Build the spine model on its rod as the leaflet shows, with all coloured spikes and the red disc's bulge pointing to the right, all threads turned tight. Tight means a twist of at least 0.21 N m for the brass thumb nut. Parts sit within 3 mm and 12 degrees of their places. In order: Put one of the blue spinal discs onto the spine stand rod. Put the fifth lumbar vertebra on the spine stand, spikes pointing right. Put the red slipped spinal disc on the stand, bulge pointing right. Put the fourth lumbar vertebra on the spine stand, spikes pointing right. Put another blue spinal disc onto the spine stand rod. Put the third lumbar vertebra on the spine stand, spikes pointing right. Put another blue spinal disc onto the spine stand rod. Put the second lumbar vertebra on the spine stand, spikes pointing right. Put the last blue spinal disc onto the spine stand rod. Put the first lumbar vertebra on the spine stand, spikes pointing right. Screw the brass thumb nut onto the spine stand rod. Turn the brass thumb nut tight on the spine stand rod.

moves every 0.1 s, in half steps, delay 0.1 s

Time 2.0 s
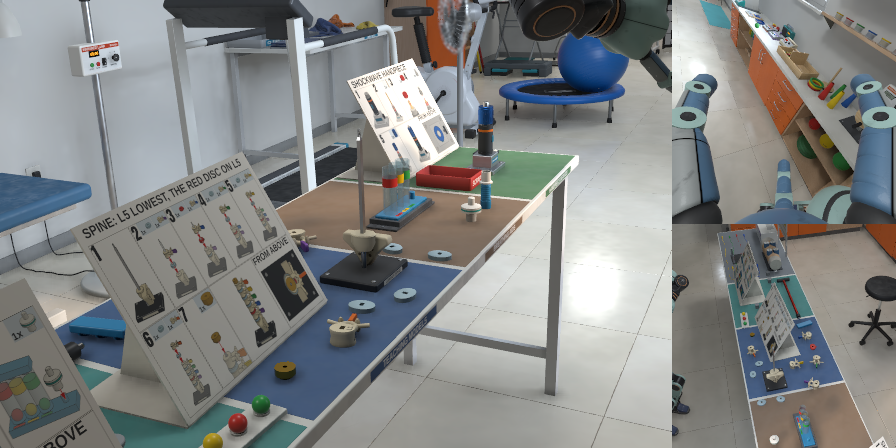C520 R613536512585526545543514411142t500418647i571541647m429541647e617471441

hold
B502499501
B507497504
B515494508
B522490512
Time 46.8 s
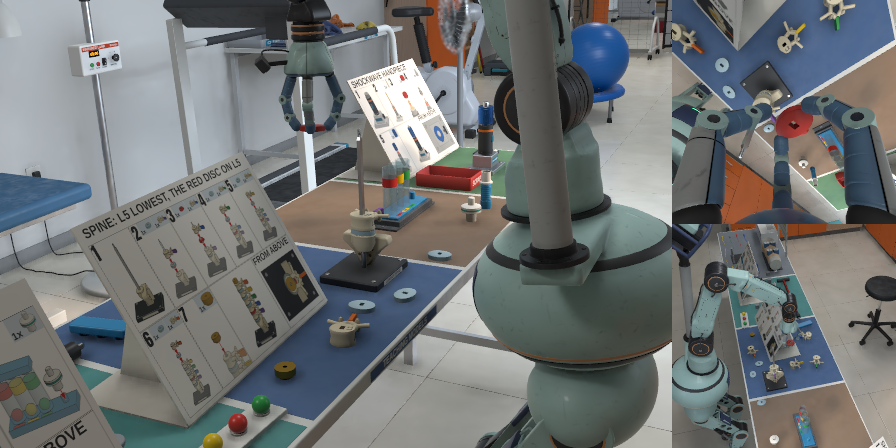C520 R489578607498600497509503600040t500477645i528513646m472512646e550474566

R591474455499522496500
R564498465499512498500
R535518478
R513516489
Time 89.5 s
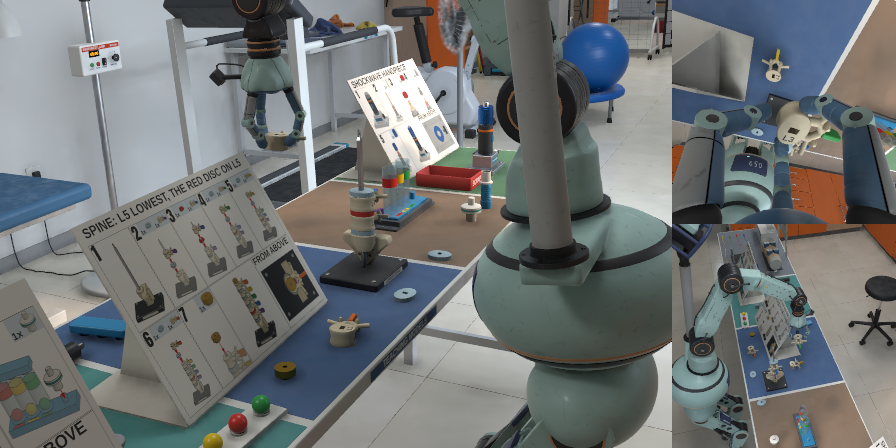C520 R470582605501600504560497580041t500476644i528511646m471513646e536481570

R601430483499492496500
R603442482501494496500
R608470483501494496500
R605500481
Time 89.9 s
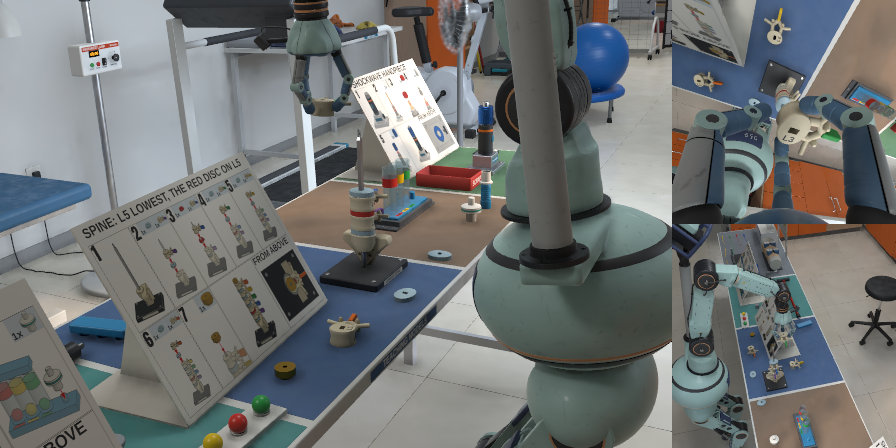C520 R493568601501600504556496583041t500476644i528511646m471513646e558471560

R572526488499498498500
R532538494
R508526500
hold
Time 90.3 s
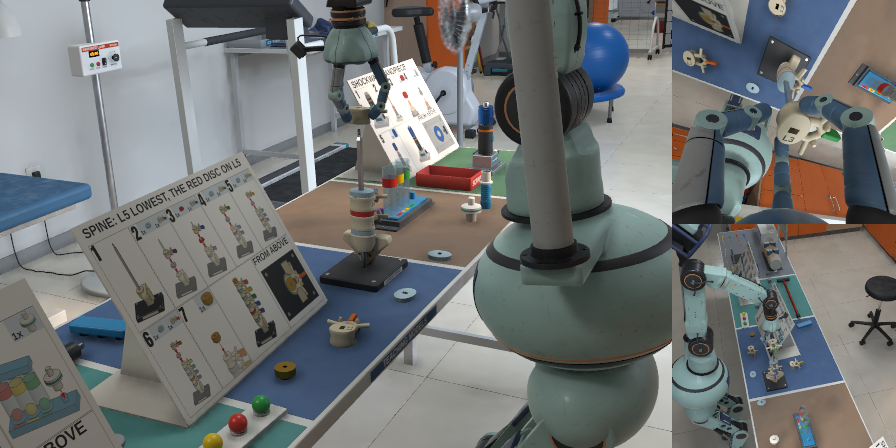C520 R506574599502600504554495584041t500476644i528511646m471513646e568469554

hold
hold
hold
hold
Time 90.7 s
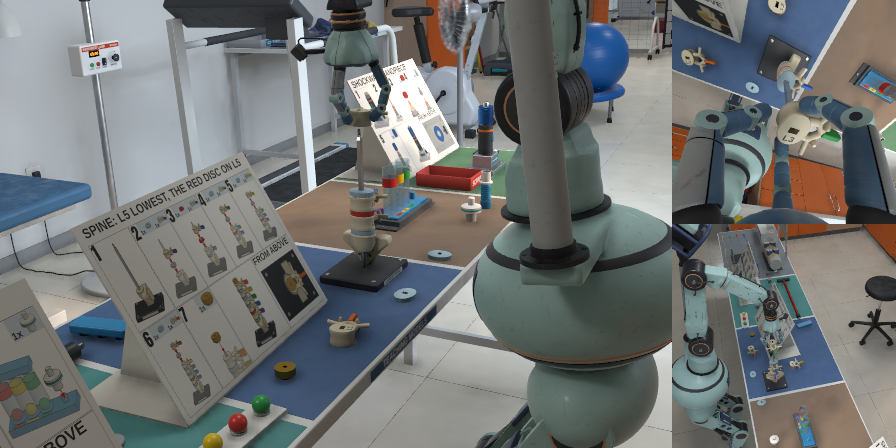C520 R506574599502600504554495584041t500476644i528511646m471513646e568469554

R500502500
R500504500503500497500
R498506501507502496500
R498506501
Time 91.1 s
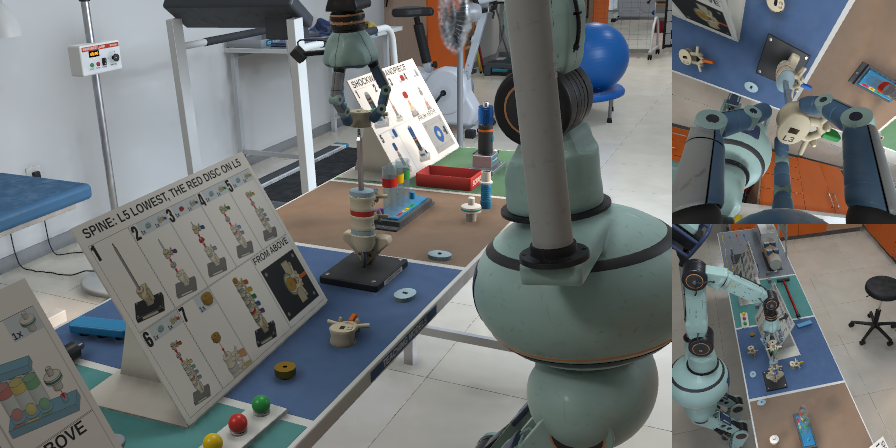C520 R506575599504600506554493584041t500476644i528511646m471513646e567469554

R500504500
R502504499
hold
R500502500
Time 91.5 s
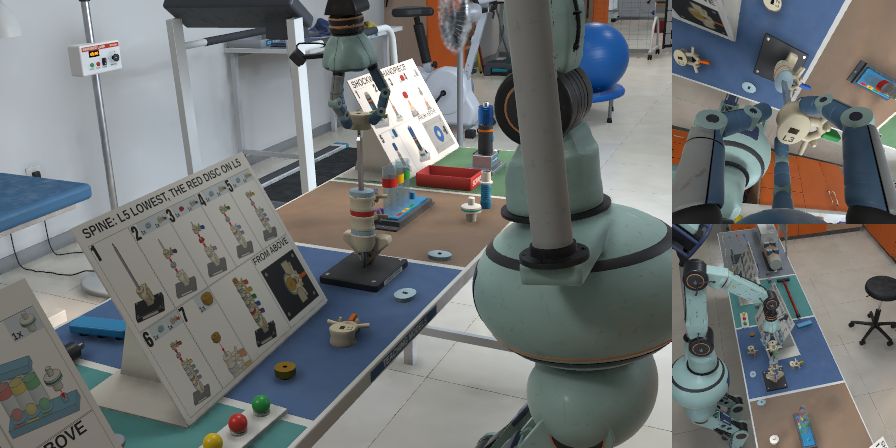C520 R506576599504600507555492583041t500476644i528511646m471513646e567469554

R500502500
R500504500
hold
R500502500
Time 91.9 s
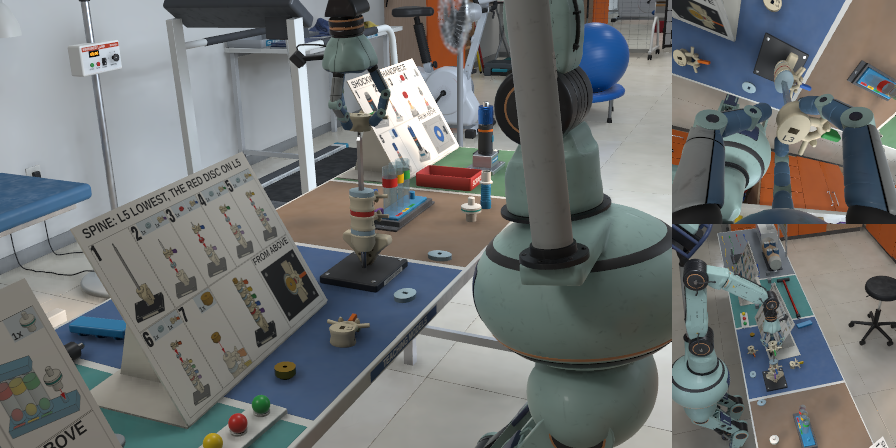C520 R506576599504600507555492583041t500476644i528511646m471513646e566469555

R500502500
R500504500
R500504500
hold
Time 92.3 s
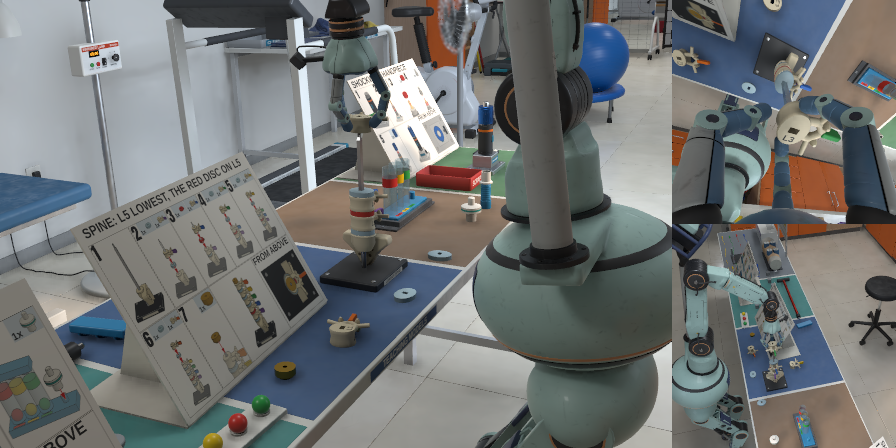C520 R506577599504600507555492583041t500476644i528511646m471513646e566469555

hold
hold
R500514500
R500530500501500497500
R500534500512500490500
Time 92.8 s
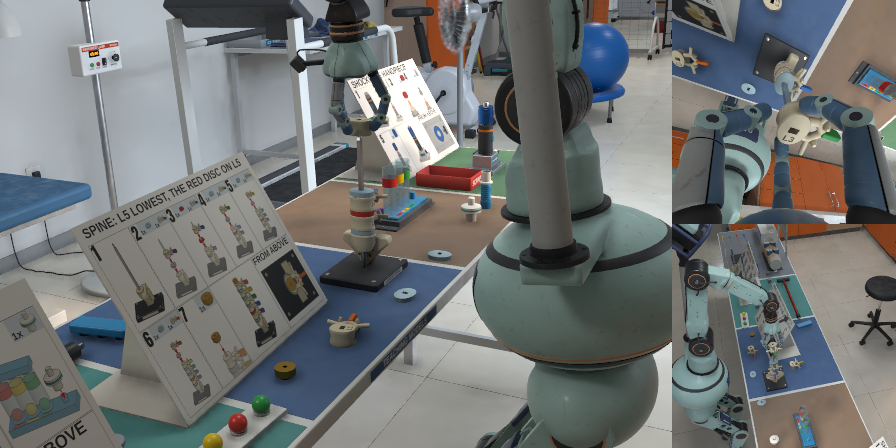C520 R506579599505600507555491583041t500476644i528511646m471513646e565470555

R499532498522500485500
R499532496528500483500
R499532496530500482500
R499534498529500480500
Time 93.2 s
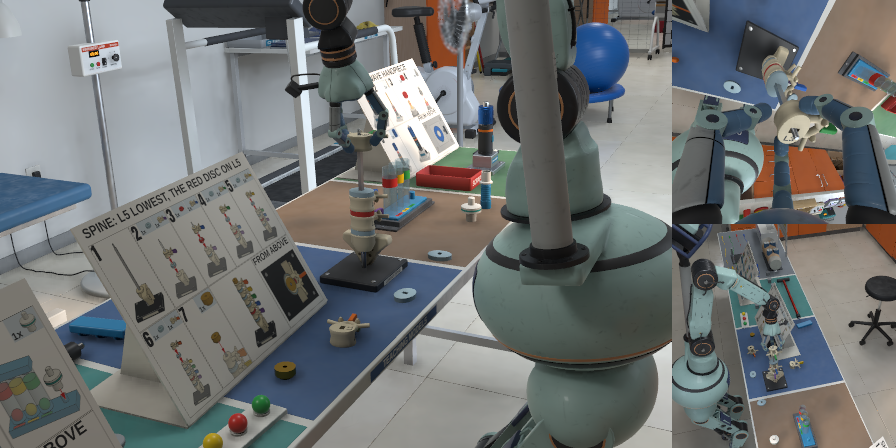C520 R506587599516596523553472580040t500476644i528510646m471512646e559471558

R497538499526500481500
R497542499516500491500
R500548500
R503550501
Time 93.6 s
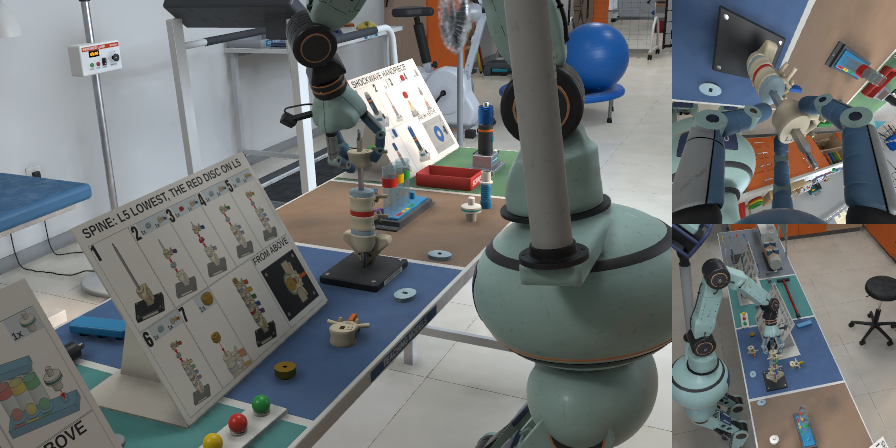C520 R506595599525589538549455574040t500476644i527510646m472512646e547474561

R502548499
R500536500500500500500
R500520500
R502508499
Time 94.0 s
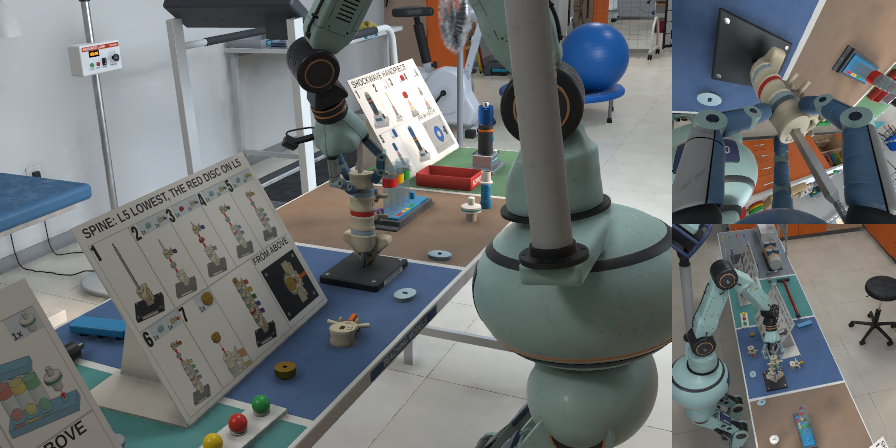C520 R506605599526589538549454574040t500476644i527510646m472512646e539478563

hold
hold
R500500500
hold
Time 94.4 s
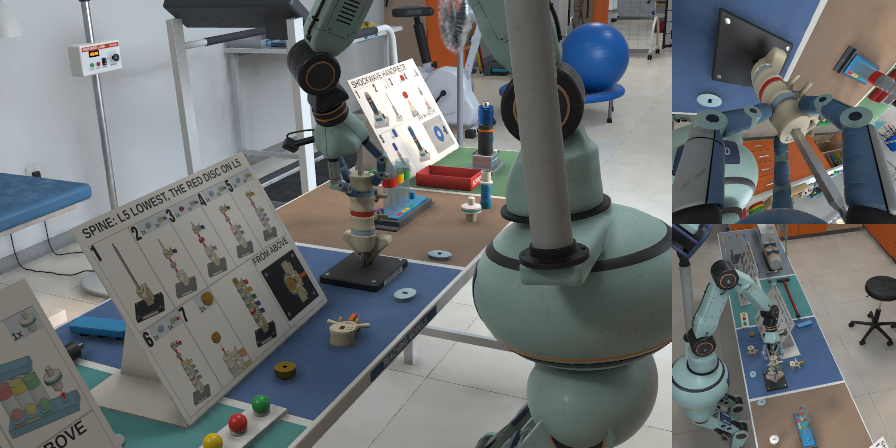C520 R506605599525589538549455574040t500476644i527510646m472512646e539478563

hold
R497500499500508500500
R495500497500514500500i490498497m510498497
R495500497t500496500i494500498m506500498
Rt500491502i500504500m501503500
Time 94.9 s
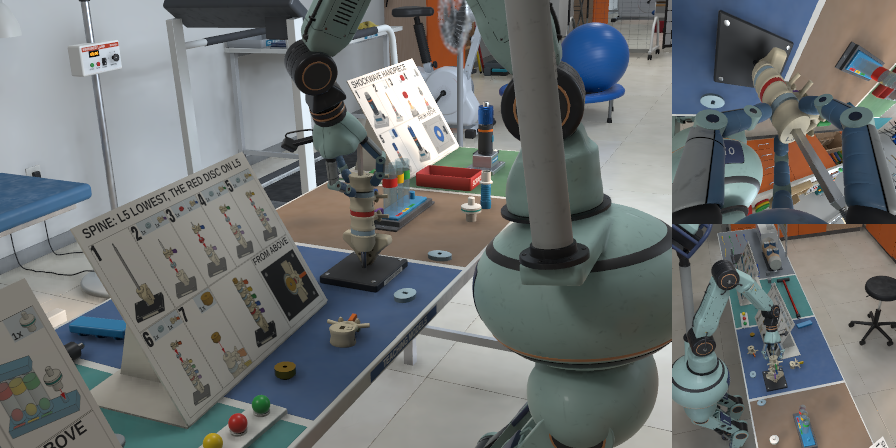C520 R505605599527589536553455571040t500476644i527510646m472512646e538479564

Rt500487502i505507501m497506501
Ri505507501m496506501
Ri504507501
Ri502503500m498502500
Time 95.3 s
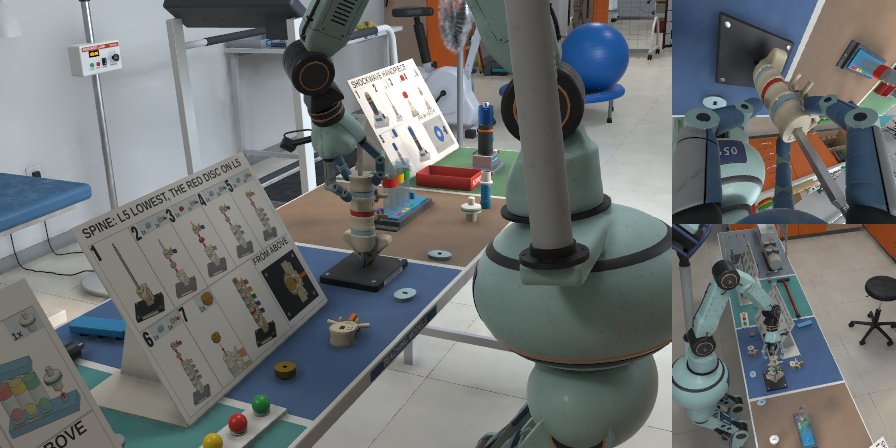C520 R505605599528589536554455571054t500465646i531516646m469517647e537479563

R500500500500502500500
hold
hold
R494492494t500493500i505503500m495503500
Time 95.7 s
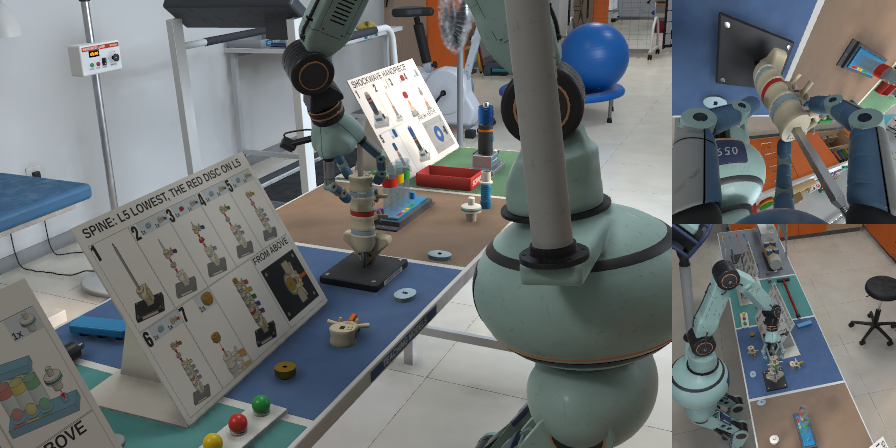C520 R505605599528589536554455571059t500463646i533519646m467519647e537479564

R488480483
R480468471
R473458460500498500500
R470444457497492503500
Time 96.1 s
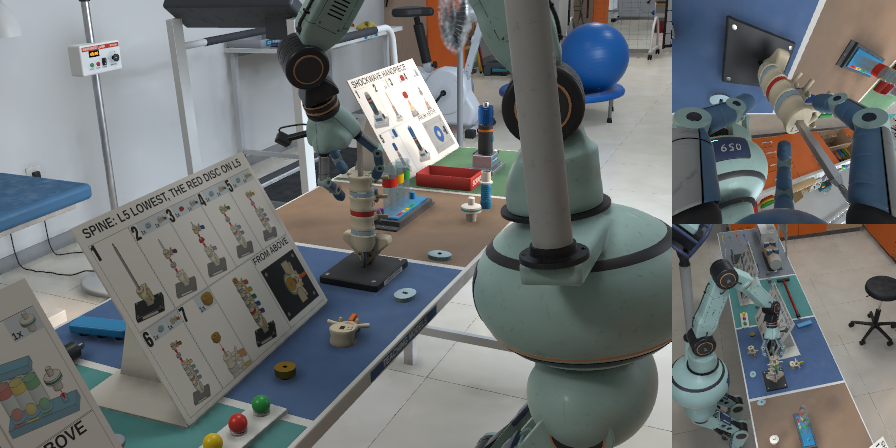C520 R502601595528589536555455571070t500457646i537522646m463522647e539478562

R468432460495484510500
R473422473490470522500
R476414484487454531500
R483414499490446535500
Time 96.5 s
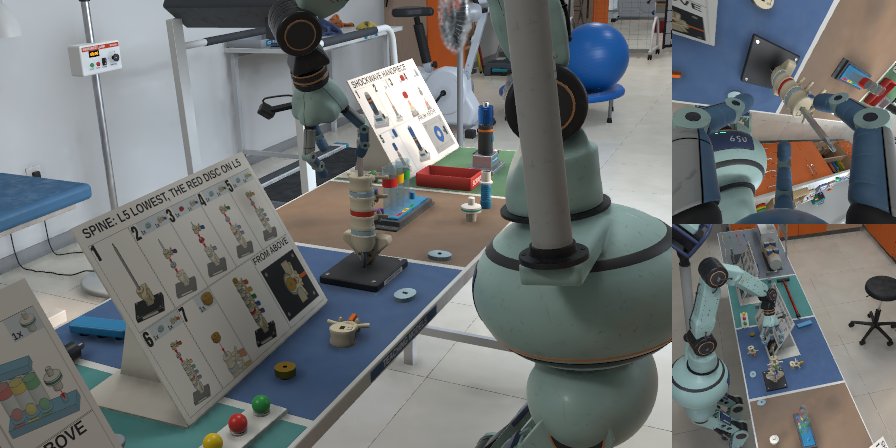C520 R495587587515592535548462579071t500456646i537522646m463522647e552472557

R488420508495444537500
R490426514499448536500
R491432518502454533500
R494438521505462528500
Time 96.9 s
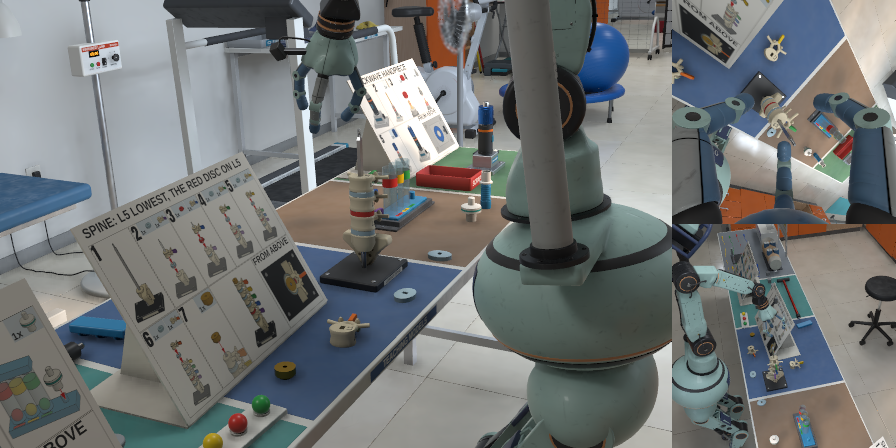C520 R491569588476592529520475595071t500456646i537522646m462522647e581469551

R496444522507470523500
R496456520507480517500
R497472516505488509500
R499486509501494504500
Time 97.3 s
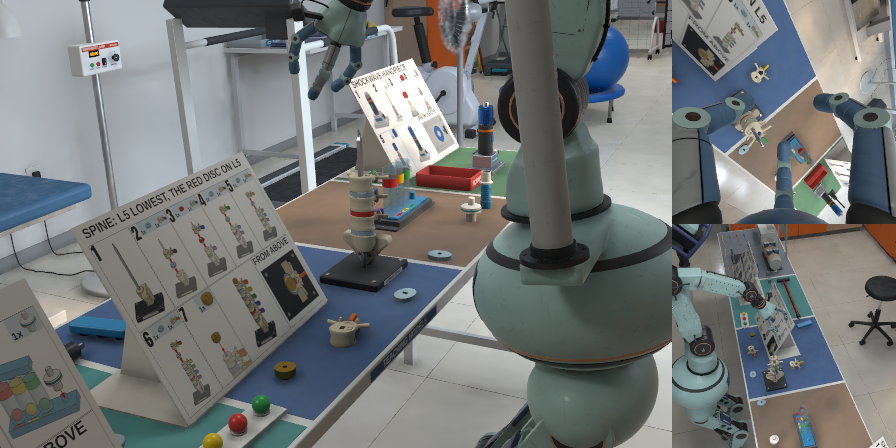C520 R490556592454585525503473596071t500456646i537522646m462522647e592470543

hold
hold
hold
B497500500
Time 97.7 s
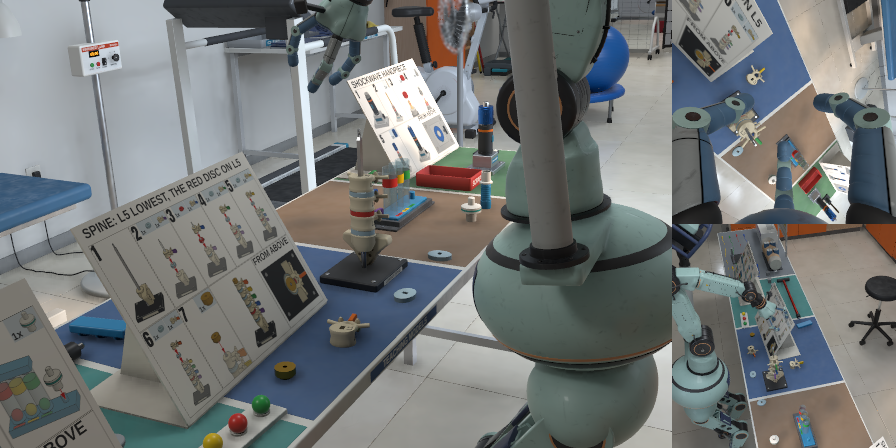C520 R489554593451584524500472596071t500456646i537522646m462522647e592470542

B487500500
B473500500
R507498496 B459500500
B449501500
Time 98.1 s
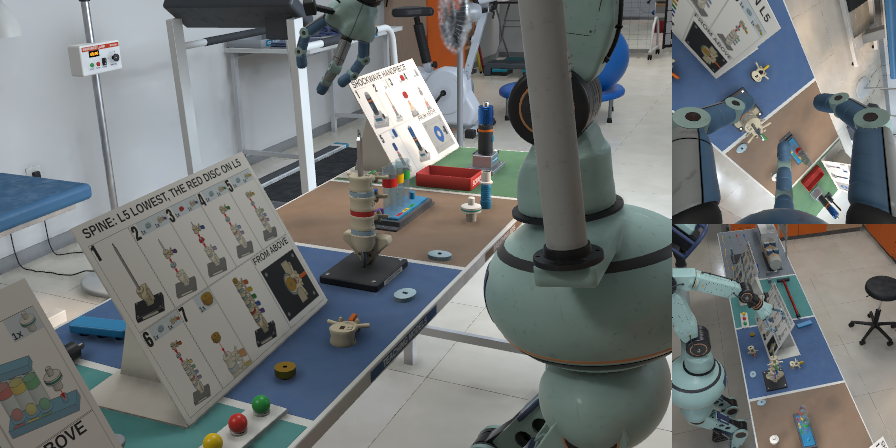C520 R495555590452584524500473596071t500456646i537522646m462522647e597470539

B442501500
B439500500
B442500500
B448500500
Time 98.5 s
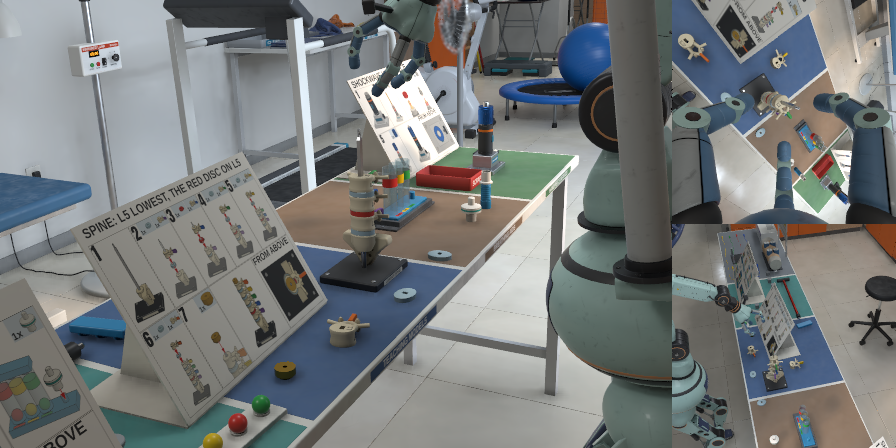C520 R519554577451584524501472596071t500456646i537522646m462522647e619470527

B455501500
B468501500
B481500500
hold
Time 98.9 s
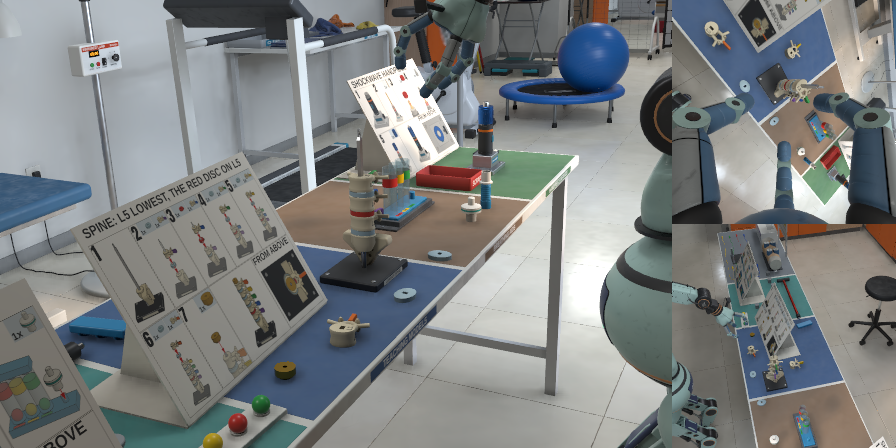C520 R535554568451584525501472596071t500456646i537522646m462522647e636470518

hold
hold
hold
hold
